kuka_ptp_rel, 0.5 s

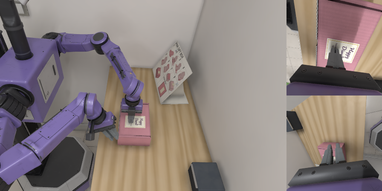R joints 121 74 70 135 -72 -93 -1, 454 -241 141, 45 1 -89, -89 -1 -45, 13. L joints 105 -6 74 61 -38 -99 4, 522 -99 86, 1 0 -100, 100 1 1, 2. Torso joints 629. Base. Camera 512 -731 840, 6 73 -68, 100 0 10

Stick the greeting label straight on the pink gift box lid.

R: PTP_REL {A1 -0.07, A2 0.02, A3 0.01, A4 -0.16, A5 0.05, A6 0.24, A7 -0.25}
L: PTP_REL {A1 0.76, A2 0.29, A3 -0.39, A4 1.54, A5 0.36, A6 0.67, A7 0.64}
L: GRIP(5.9)
